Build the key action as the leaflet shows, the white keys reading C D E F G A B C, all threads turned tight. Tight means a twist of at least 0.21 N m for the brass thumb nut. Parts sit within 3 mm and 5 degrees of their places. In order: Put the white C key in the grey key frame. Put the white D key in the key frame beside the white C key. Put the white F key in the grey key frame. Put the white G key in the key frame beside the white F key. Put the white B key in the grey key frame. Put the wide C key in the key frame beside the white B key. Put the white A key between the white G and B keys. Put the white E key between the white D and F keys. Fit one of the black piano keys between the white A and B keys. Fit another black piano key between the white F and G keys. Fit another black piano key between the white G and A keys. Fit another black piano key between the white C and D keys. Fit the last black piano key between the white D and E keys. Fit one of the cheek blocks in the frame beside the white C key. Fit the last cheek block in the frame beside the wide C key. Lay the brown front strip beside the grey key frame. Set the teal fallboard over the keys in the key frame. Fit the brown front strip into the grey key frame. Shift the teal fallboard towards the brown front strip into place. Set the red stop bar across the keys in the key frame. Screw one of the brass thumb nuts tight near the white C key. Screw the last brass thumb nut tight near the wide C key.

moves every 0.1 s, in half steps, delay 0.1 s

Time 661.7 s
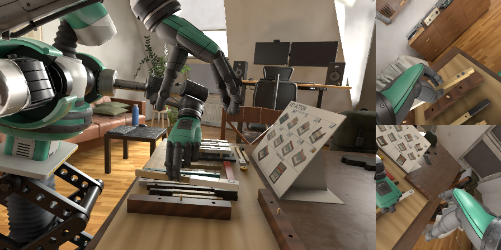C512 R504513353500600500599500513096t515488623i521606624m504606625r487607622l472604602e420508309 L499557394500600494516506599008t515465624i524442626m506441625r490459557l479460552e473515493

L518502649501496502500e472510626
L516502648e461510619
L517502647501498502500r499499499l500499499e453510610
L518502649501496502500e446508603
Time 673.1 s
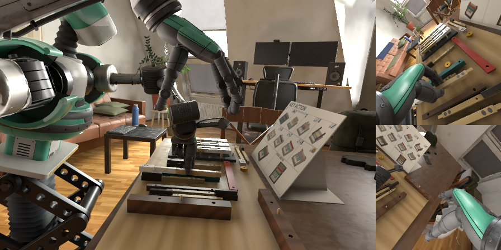C512 R504513353500600500599500513096t515488623i521606624m504606625r487607622l472604602e420508309 L506567429500600505495505400008t515465624i524442626m506441625r490460560l479461555e472505476

L505448573501560502500r500499497l500499498
L508474586500572500500e492442619
L507494593501578502500e480446626
L507498593500578503500r500499499l500499499e467456638
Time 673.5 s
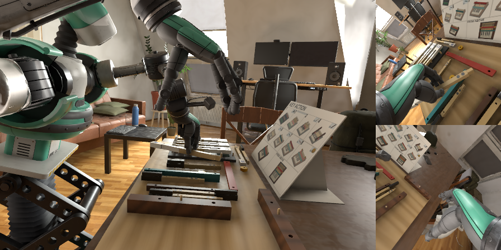C512 R504513353500600500599500513096t515488623i521606624m504606625r487607622l472604602e420508309 L507557444502600504454505411008t515465624i524442626m506441625r490459557l478460552e471492494

L505500591500578503500e455474640
L505500591498580501500e439494646
L505500591500580500500r500499499l500499499
L505498591500580500500
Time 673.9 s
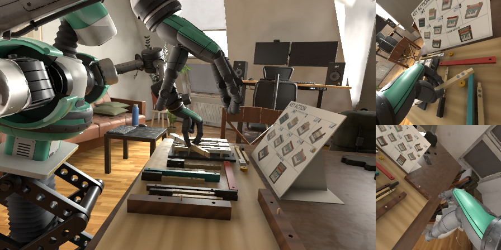C512 R504513353500600500599500513096t515488623i521606624m504606625r487607622l472604602e420508309 L508557462504600503414504449008t515465624i524442626m506441625r490458557l478459551e463486522

L505500591500578500500
L507498593498578501500
L507498590498578501500
Re500502500 L507498587498576501500e391534569
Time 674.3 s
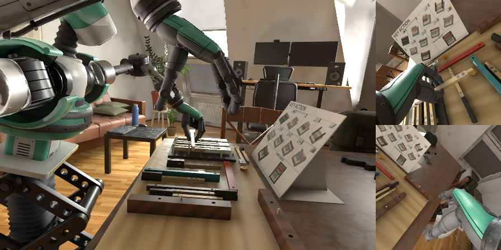C512 R504513353500600500599500513096t515488623i521606624m504606625r487607622l472604602e420508309 L509557480504600501400504501008t515465624i524442626m506441625r490457556l478458551e442492549

L510500584500572500500e412530548
L512498580499568498500e434526534
L511498576497564500500
L511498576497564500500
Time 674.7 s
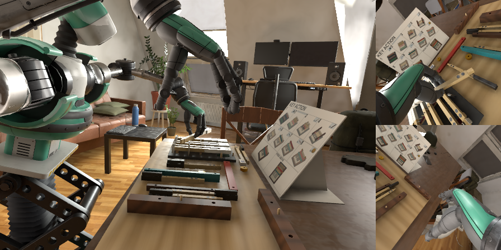C512 R504513353500600500599500513096t515488623i521606624m504606625r487607622l472604602e420508309 L511558497504600499412504548008t515465624i524442626m506441625r490457556l478458551e423498560

L511498576500566500500t502491497
L509498580500570500500
L510498584500574500500
L510498587500578500500
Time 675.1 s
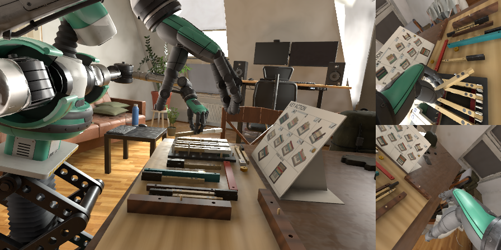C512 R504513353500600500599500513096t515488623i521606624m504606625r487607622l472604602e420508309 L512558512503600497443504582008t515465624i524442626m506441625r490457556l478458551e420502562

L511500586500578500500
L509506577500570500500
L507518563500558500500
L503530543501542502500
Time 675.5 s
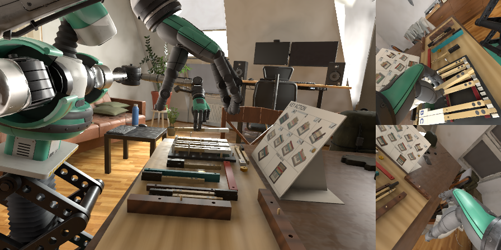C512 R504513353500600500599500513096t515488623i521606624m504606625r487607622l472604602e420508309 L514558529502600495489505599008t515465624i524442626m506441625r490457556l478458551e431504558

L503536521
L500532506501508502500
hold
L499504498
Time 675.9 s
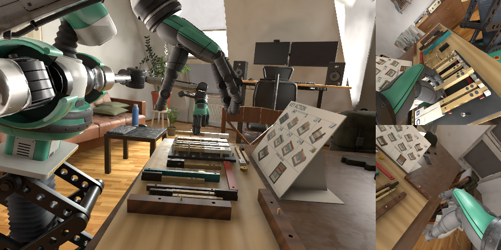C512 R504513353500600500599500513096t515488623i521606624m504606625r487607622l472604602e420508309 L514565533500600494503506600008t515465624i524442626m506441625r490457556l478458551e437507555

L500500500503500500500
L500500500
hold
hold
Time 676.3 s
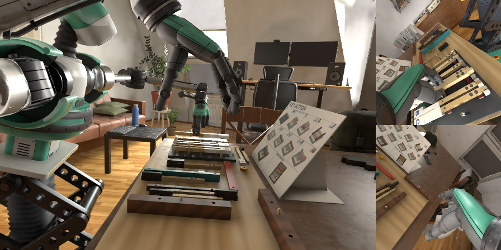C512 R504513353500600500599500513096t515488623i521606624m504606625r487607622l472604602e420508309 L514565533500600496503504600008t515465624i524442626m506441625r490457556l478458551e437507555

L500502500
L500506497500498500500
L500510497t502492498m500504498
L500512497501498502500
L502512499501498502500
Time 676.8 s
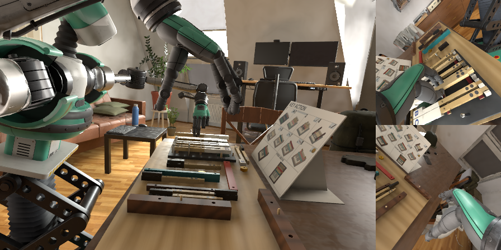C512 R504513353500600500599500513096t515488623i521606624m504606625r487607622l472604602e420508309 L514566533500600496502504600008t515465624i524442626m506441625r490457556l478458551e437508555

L502510499
L500510500
L500510500
L498508501500498500500
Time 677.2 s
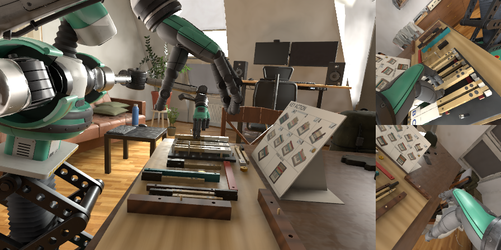C512 R504513353500600500599500513096t515488623i521606624m504606625r487607622l472604602e420508309 L514569533499600496501504600009t516465624i524442626m507441625r490457556l478458551e438508554

L498506501500496500500
L498504501
hold
L500500500500502500500
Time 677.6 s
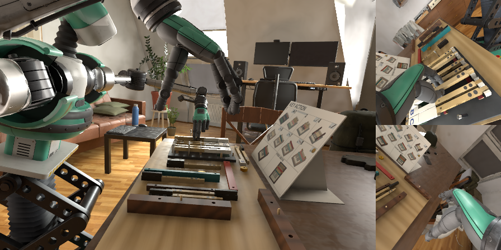C512 R504513353500600500599500513096t515488623i521606624m504606625r487607622l472604602e420508309 L514570533499600496499504600009t516465624i524442626m507441625r490457556l478458551e437509555

L500500497500504500500
L500502497500506500500
hold
L500502500500500500500
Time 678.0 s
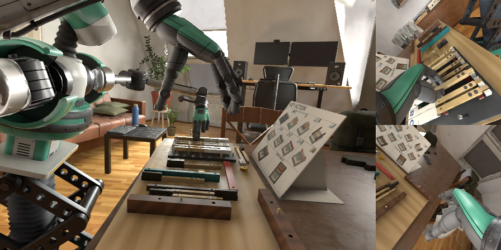C512 R504513353500600500599500513096t515488623i521606624m504606625r487607622l472604602e420508309 L514571532499600496502504600009t516465624i524442626m507441625r490457556l478458551e438509554

L498504501500496500500e498494501
L498506501
L498504501
hold
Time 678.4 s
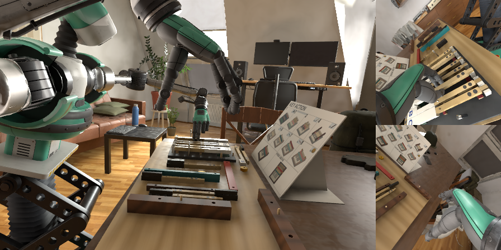C512 R504513353500600500599500513096t515488623i521606624m504606625r487607622l472604602e420508309 L514571533499600496501504600009t516465624i524442626m507441625r490457556l478458551e438508554

hold
L500500500
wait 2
Lt501495499i499503499m500502500
Lt500499500i500501500m500501500
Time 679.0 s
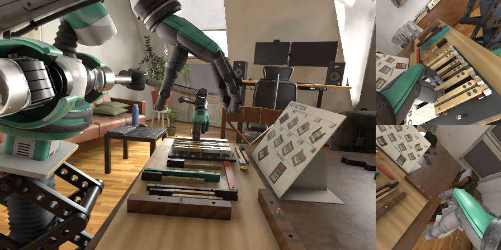C512 R504513353500600500599500513096t515488623i521606624m504606625r487607622l472604602e420508309 L514572533499600496501504600009t516465624i524442626m507441625r490457556l478458551e438509554

Lt500501500i500499500m500499500
Lt500501500i500498500m500498500
Lt500502500i500497500m500497500
Lt500502500i500497500m500497500
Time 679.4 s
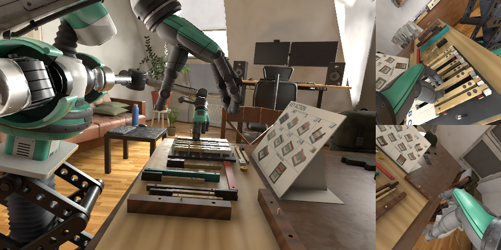C512 R504513353500600500599500513096t515488623i521606624m504606625r487607622l472604602e420508309 L514572533499600496501504600012t515467625i524441626m507440625r490457556l478458551e438509554

Li500496500m500499500r500501502l500501501
hold
Ll500500501
Li500498500r500500501l501500501
Li500497500
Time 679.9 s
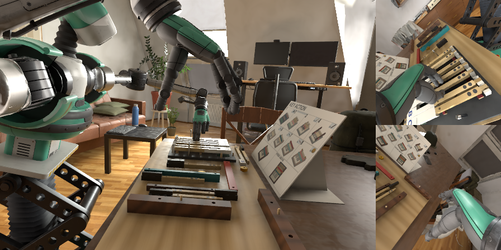C512 R504513353500600500599500513096t515488623i521606624m504606625r487607622l472604602e420508309 L514572533499600496501504600016t515468624i524437625m507438625r490458558l478459552e438509554

Lt500502500
L500498500
hold
L500492500i500497501
L500480500
L500462500i500499500
